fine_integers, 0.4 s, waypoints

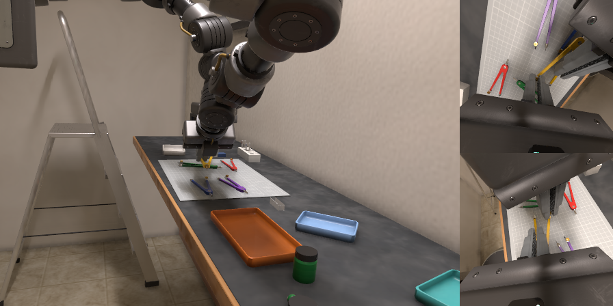R 487 -8 60, 21 71 -67, 96 -27 0, 5. L 531 23 66, 0 0 -100, -100 0 0, 7. Base. Camera 105 -786 257, 50 84 -21, 87 -50 6
48718,-761,6030,-19895,-15043,-8917,464,53083,2343,6554,22198,-22213,10,674,0,0,0

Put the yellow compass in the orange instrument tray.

48727,-759,6025,-19893,-15041,-8920,0,53099,2332,6529,22202,-22216,9,2174,0,0,-4
